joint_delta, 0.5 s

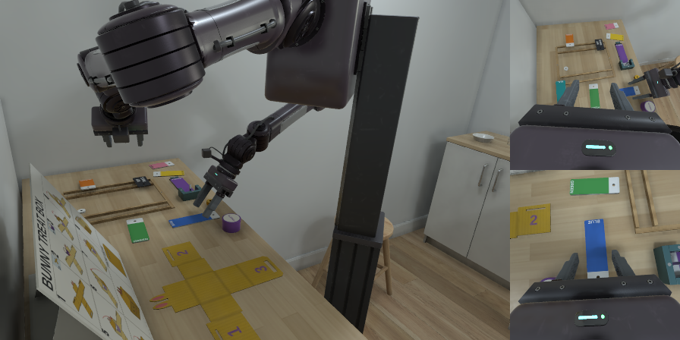R joints 5 39 -66 106 -5 -38 -148, 331 -2 855, 39 44 -81, 75 -66 0, 63. L joints 29 78 -47 125 -38 -4 -112, 450 168 1091, 41 -58 -71, -82 -58 0, 59. Torso joints 895. Base. Camera -119 870 1379, 30 -88 -38, -94 -34 5

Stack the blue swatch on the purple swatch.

R508479495461503517495500 L501499500499499500500500 B500500500
